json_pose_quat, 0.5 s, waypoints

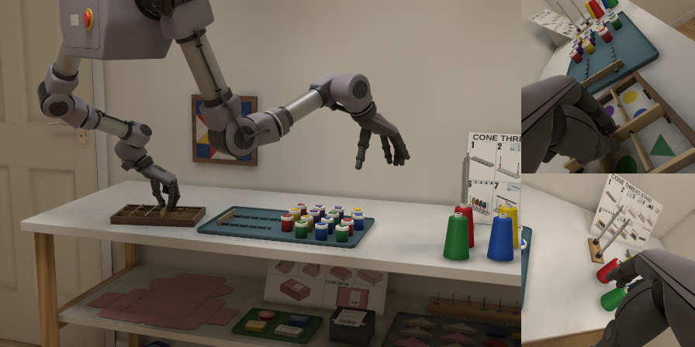R 576 -267 262, 0 0 -100, 100 0 0, 96, tips 15 -12 123, 26 105 124, 5 106 125, -16 106 122, -40 102 103. L 325 416 42, 6 -8 -100, -73 67 -9, 0, tips 14 -42 124, 21 -54 126, 5 -54 125, -12 -43 56, -28 -40 51. Base. Camera -706 -1612 610, 56 81 -20, 82 -57 0
{"right": {"position": [0.576, -0.267, 0.262], "rotation": [0.000, 0.707, 0.707, 0.000], "gripper": 0.096, "thumb": [0.015, -0.012, 0.123], "index": [0.026, 0.105, 0.124], "middle": [0.005, 0.106, 0.125], "ring": [-0.016, 0.106, 0.122], "little": [-0.040, 0.102, 0.103]}, "left": {"position": [0.325, 0.416, 0.042], "rotation": [0.010, -0.401, 0.915, -0.046], "gripper": 0.000, "thumb": [0.014, -0.042, 0.124], "index": [0.021, -0.054, 0.126], "middle": [0.005, -0.054, 0.125], "ring": [-0.012, -0.043, 0.056], "little": [-0.028, -0.040, 0.051]}, "base": [0.000, 0.000, 0.000]}

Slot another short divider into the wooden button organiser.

{"left": {"position": [0.325, 0.416, 0.029], "thumb": [0.022, -0.078, 0.104], "index": [0.019, -0.031, 0.115], "middle": [0.005, -0.038, 0.115], "little": [-0.027, -0.040, 0.051]}}
